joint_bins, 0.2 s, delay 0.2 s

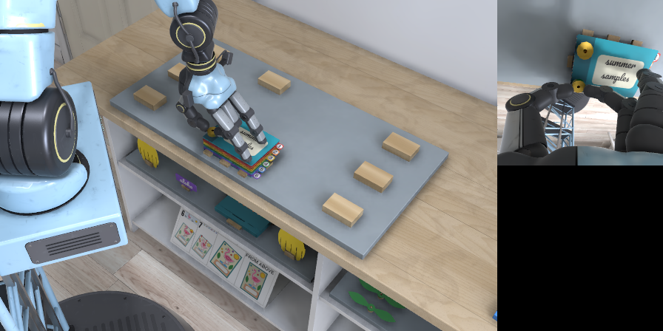R joints -68 30 -39 144 59 18 27, 403 201 70, 7 -3 -100, 64 -77 7, 15, tips 0 -23 158, 30 105 171, 0 16 160, -30 106 171. Torso joints 511. Camera 184 -741 973, 21 66 -72, 95 -31 0

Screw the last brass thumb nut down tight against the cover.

112 138 109 127 138 143 191 1 128 128 128 128 128 128 128 128 128 128 128 128 128
